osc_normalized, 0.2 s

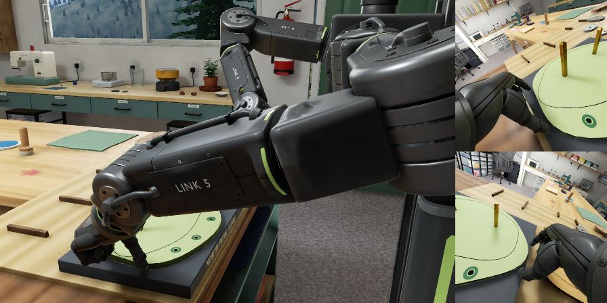R 382 93 52, 4 35 -94, 100 -8 1, 33, tips 10 8 104, 12 71 105, 5 37 62, -8 34 55, -18 33 50. L 396 379 52, -3 -34 -94, -99 12 -1, 51, tips 13 4 105, 13 -82 106, 5 -37 62, -8 -33 56, -18 -33 50. Base. Camera 104 793 366, 28 -91 -30, -96 -29 1

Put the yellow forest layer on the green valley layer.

[-0.001, -0.003, 0.002, 0.000, 0.000, 0.000, 0.18, 0.007, 0.001, 0.000, 0.006, -0.001, 0.000, 0.000, 0.000, 0.000, 0.000, 0.000, 0.000, 0.000, 0.000, 0.000, 0.002, 0.002, 0.000, 0.000, 0.000, 0.000, -0.27, 0.000, 0.000, 0.000, 0.000, 0.000, 0.000, 0.000, 0.000, 0.000, 0.000, 0.000, 0.000, 0.000, 0.000, 0.000, 0.000, 0.000, 0.000]
